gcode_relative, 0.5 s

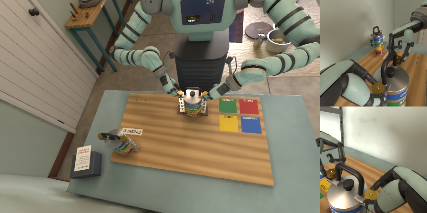R 449 -74 182, -8 57 -82, 99 13 0, 9, tips 11 25 104, 12 55 106, 6 38 52. L 452 41 180, -33 -47 -82, -81 58 0, 11, tips 13 -22 105, 12 -55 106, 6 -36 59. Base. Camera 835 16 775, -44 -25 -86, -17 97 -19

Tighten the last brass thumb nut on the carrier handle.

T1 G91 G1 X-1.3 Y0.2 Z-1.0 A-0.3 B0.0 C-16.7 S0.0
T1 M100 (thumb) 0.9 0.2 0.6
T1 M100 (index) 0.4 0.7 0.5
T2 G91 G1 X0.0 Y0.0 Z0.0 A0.0 B0.0 C0.0 S10.3
T2 M100 (thumb) -0.1 1.4 -0.1
T2 M100 (middle) 0.0 0.1 1.4
